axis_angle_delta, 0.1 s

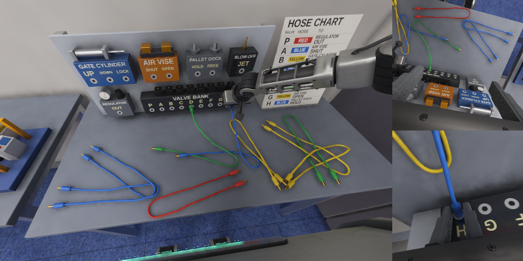R 592 -224 62, 51 0 -86, 0 100 0, 19. L 393 94 504, 0 0 -100, 0 100 0, 110. Base. Head -7 52. Camera 115 -9 513, 61 -8 -79, -12 -99 0

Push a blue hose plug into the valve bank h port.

right position: -0.1 0.0 0.1; rotation: 0.69 -0.61 0.39 0.1; gripper: 3.6
left position: 0.0 0.0 0.0
base: 0.0 0.0 0.0
head: 0.0 -0.2
